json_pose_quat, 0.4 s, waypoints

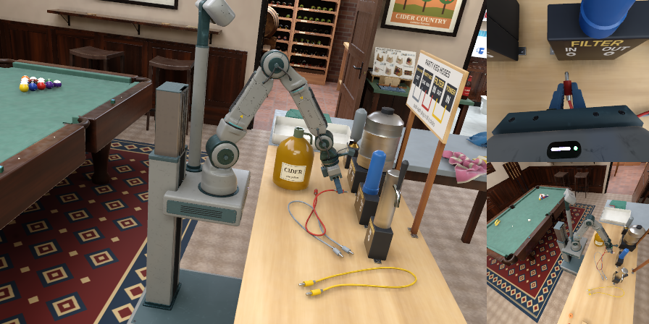R 543 71 77, 44 3 -90, 7 -100 0, 15. Base. Camera 254 -1494 797, -7 92 -39, 99 12 11
{"arm": {"position": [0.543, 0.071, 0.077], "rotation": [0.007, -0.973, -0.035, -0.228], "gripper": 0.015}, "base": [0.000, 0.000, 0.000]}

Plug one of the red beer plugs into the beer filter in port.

{"arm": {"position": [0.556, 0.072, 0.057], "rotation": [0.000, -0.967, 0.005, -0.256], "gripper": 0.000}}
